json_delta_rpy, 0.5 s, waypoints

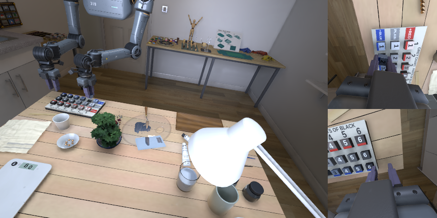R 434 -216 72, 0 -1 -100, -4 -100 1, 32. L 441 12 71, -1 1 -100, 96 -27 -1, 24. Base. Camera 1199 481 616, -80 -1 -59, -11 99 13

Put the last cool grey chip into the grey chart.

{"right": {"position": {"x": 0.0, "y": 0.1, "z": 0.0}}, "left": {"position": {"x": -3.0, "y": -11.4, "z": -20.7}, "rotation": {"roll": -0.1, "pitch": -0.3, "yaw": 13.7}, "grip": 0.00}, "base": {"forward": 0.0, "left": 0.1, "turn_left": 0.0}}
